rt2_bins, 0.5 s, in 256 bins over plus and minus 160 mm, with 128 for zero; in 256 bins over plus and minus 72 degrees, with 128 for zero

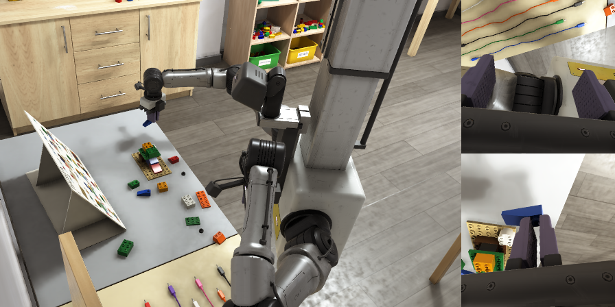R 505 -573 96, 0 -1 -100, -61 -79 1, 8. L 199 222 427, 1 1 -100, 1 -100 -1, 94. Base. Camera 351 903 1182, -9 -76 -64, -99 2 11

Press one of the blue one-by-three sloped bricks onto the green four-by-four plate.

0 107 211 152 128 128 221 254 128 128 128 128 128 128 0 128 128 128
